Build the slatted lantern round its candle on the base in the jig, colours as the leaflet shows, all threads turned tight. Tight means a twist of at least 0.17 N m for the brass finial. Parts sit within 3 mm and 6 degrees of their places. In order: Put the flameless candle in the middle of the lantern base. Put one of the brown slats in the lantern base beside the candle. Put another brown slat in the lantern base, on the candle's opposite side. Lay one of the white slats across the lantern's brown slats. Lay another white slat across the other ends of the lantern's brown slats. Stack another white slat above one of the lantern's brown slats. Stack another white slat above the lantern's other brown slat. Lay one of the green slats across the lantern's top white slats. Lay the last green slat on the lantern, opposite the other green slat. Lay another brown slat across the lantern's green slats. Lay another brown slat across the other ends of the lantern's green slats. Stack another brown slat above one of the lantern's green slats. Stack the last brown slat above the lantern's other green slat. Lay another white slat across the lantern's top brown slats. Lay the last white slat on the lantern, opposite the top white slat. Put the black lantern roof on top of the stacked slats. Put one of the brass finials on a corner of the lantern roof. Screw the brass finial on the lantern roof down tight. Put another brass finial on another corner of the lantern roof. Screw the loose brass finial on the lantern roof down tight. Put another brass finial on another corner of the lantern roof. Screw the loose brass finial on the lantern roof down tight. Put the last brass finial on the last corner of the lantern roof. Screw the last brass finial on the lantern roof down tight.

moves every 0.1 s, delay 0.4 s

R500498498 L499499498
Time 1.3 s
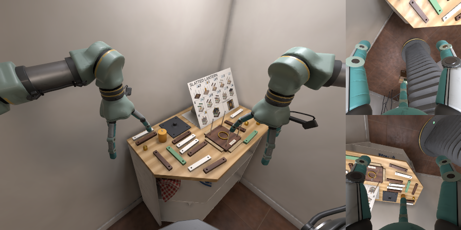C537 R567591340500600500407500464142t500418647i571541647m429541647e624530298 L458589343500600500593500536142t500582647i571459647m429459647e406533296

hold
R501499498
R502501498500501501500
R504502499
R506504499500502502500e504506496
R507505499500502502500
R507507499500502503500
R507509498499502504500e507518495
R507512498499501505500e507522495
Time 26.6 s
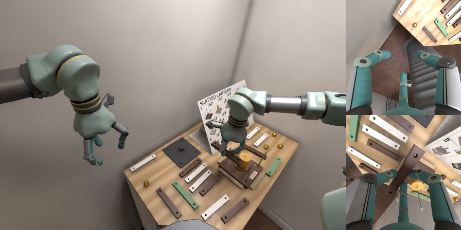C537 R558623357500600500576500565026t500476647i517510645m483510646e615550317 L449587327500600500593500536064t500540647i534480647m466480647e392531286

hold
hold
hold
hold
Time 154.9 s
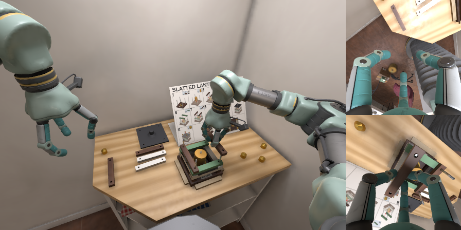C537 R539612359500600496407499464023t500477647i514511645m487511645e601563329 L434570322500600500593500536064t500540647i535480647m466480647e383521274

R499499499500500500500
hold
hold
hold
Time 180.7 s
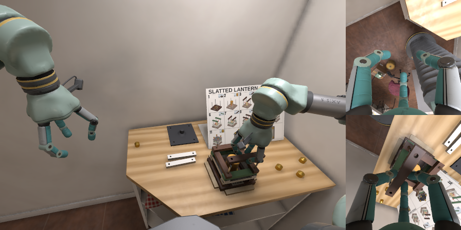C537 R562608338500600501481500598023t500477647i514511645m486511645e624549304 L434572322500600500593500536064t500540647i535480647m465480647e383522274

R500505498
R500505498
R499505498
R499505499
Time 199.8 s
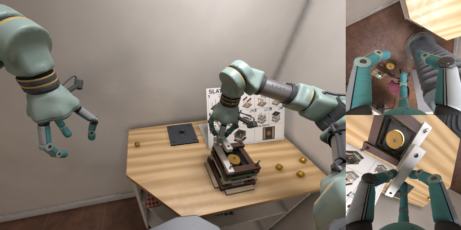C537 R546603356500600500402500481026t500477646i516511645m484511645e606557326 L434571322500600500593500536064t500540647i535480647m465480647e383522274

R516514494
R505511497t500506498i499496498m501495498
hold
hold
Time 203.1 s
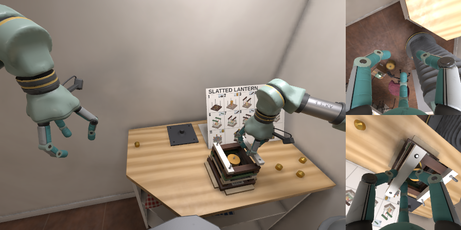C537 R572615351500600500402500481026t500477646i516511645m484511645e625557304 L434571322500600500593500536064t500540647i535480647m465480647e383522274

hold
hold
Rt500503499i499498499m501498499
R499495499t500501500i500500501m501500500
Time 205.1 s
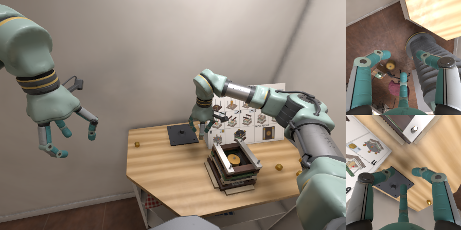C537 R527618378503600500409502459042t500471647i526515647m475515647e587562338 L434572322500600500593500536064t500540647i535480647m465480647e383522274

R482517531502489501500
R488512522502492501500
R494506512501495501500
hold
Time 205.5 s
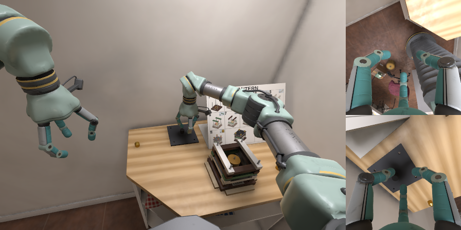C537 R516628397501600499420500440043t500471647i526515647m475515646e565565344 L434572322500600500593500536064t500540647i535480647m465480647e383522274

R501499500
R501498498501500500500
hold
hold
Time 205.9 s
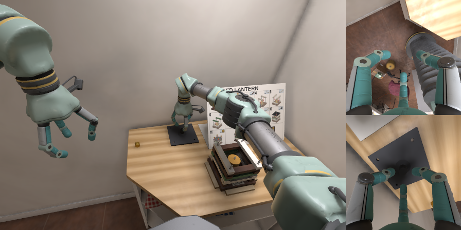C537 R511633405500600499427499432043t500471647i526515647m475515646e550567346 L434572321500600500593500536064t500540647i535480647m465480647e384522274

hold
hold
hold
R501499497
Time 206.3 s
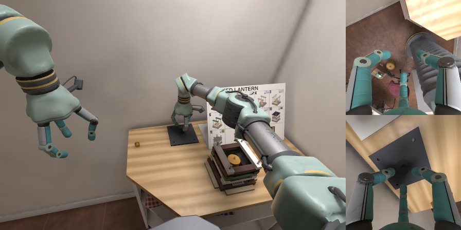C537 R511633406500600500427500432043t500471647i526515647m475515646e550567346 L434572321500600500593500536064t500540647i535480647m465480647e383522274

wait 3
R500504498i499500500
R500509499t500504499i494497498m505497499
R499515498t500502500i498499500m502499500
R499516498t500503499i496498499m504498499
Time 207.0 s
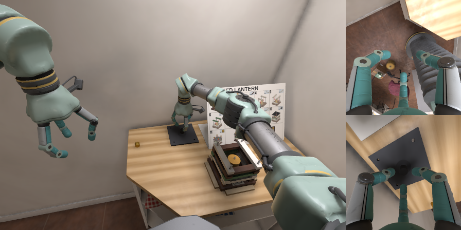C537 R511633405500600500427500432043t500471647i526515647m475515646e550567346 L434572321500600500593500536064t500540647i535480647m465480647e383522274

R500515498500501500500t500500501i501501501m499500501
R500512498
R500508498
R500506497
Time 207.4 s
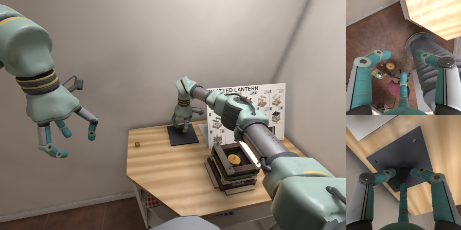C537 R511636406500600500427500432037t500473646i523513646m477513646e549569346 L434572321500600500593500536064t500540647i535480647m465480647e383522274

R500503498
hold
hold
hold
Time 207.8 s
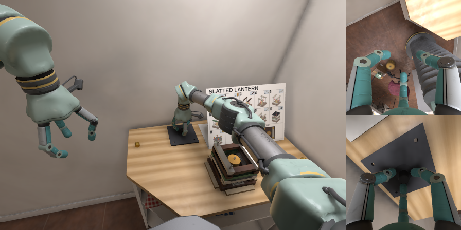C537 R511642406500600500426500433038t500473647i523514647m476513647e548572345 L434572321500600500593500536064t500540647i535480647m465480647e383522274

Rt500510500i492495500m508496500
Rt500513500i489493500m511494500
Rt500505499i496497499m504498499
Rt500506498i493496497m508495497
Rt500508496i489494494m510494495
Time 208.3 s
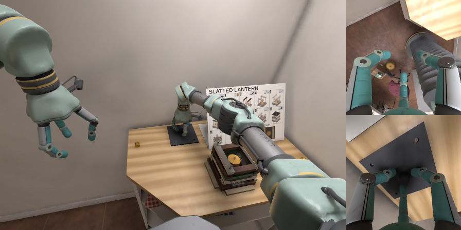C537 R511643406500600500426500433038t500473647i523514647m476513647e547573345 L434572321500600500593500536064t500540647i535480647m465480647e383522274

Rm511494495
R501491497
R501478498
R501460498
R500445498
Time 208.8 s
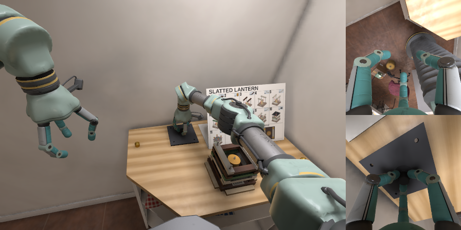C537 R511643406500600500426500433019t500483646i516509646m484509646e547573345 L434572321500600500593500536064t500540647i535480647m465480647e383522274

R500435497t500508497i489494495m511494495
R500431496500499500500t500509496i488493494m512493494
R504436488t500510495i487493493m514492492
R510447473
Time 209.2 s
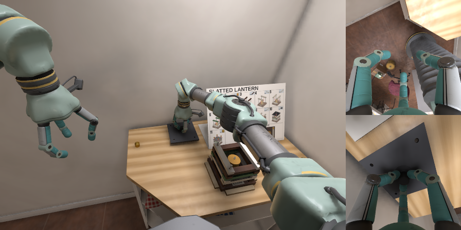C537 R511636406500600500426500433019t500483646i516509646m485509646e549569345 L434572321500600500593500536064t500540647i535480647m465480647e383522273

R517461456
R522475445
R524485439
R525490437499499500500e549506485
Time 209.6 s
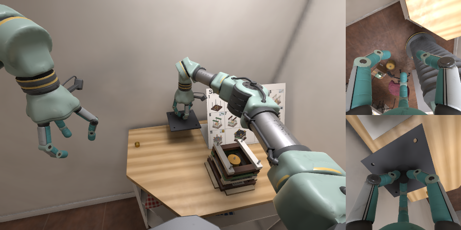C537 R512613405500600500427500432018t500484646i515508646m485509646e553555347 L434572321500600500593500536064t500540647i535480647m465480647e383522274

R527492437e546506483
R532493440
R539494447i487495494
R548496456
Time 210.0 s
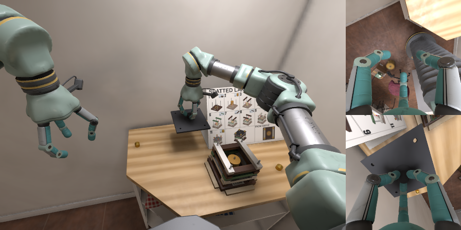C537 R519602387500600501427501432018t500484646i515508646m485509646e574550343 L434572321500600500593500536064t500540647i535480647m465480647e383522274

R552498465
R551501474499499500500
R540506482
R524512489
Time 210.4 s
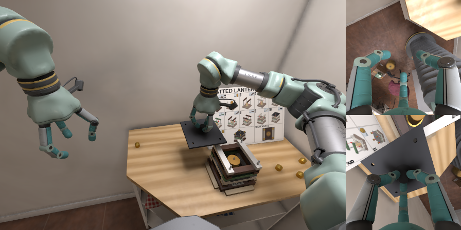C537 R530600365500600501427501431018t500484646i515508646m485509646e593553335 L434572322500600500593500536064t500540647i535480647m465480647e383522274

R510513494m513491493
R502508497
R500502499
hold
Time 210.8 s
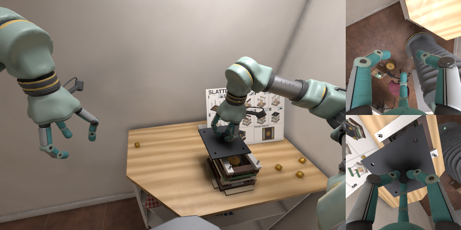C537 R547600356500600500428500431018t500484646i515508646m485509646e610554322 L434572322500600500593500536064t500540647i535480647m465480647e383522274

hold
hold
hold
hold
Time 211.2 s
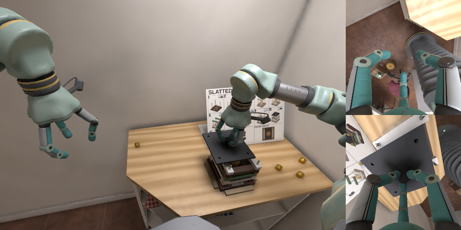C537 R551605354500600500428500431018t500484646i514508646m484509646e612555320 L434572322500600500593500536064t500540647i535480647m465480647e383522274

R498498499
hold
R499498499
hold
hold
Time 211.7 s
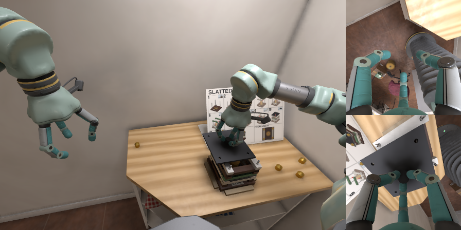C537 R551605354500600500428500431018t500484646i514508646m484509646e612555320 L434572322500600500593500536064t500540647i535480647m465480647e383522274

R508498493i488495494m514491492
R517497487500499501500
R523496482
R523496482500499501500
R515497488
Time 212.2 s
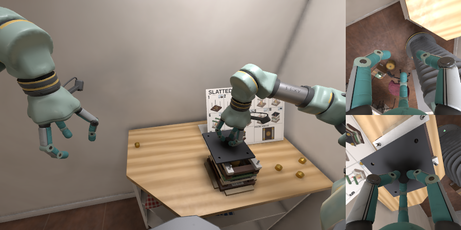C537 R551605354500600500428500431018t500484646i514508646m484509646e612555320 L434572322500600500593500536064t500540647i535480647m465480647e383522274

hold
R500498498499500500500
hold
hold
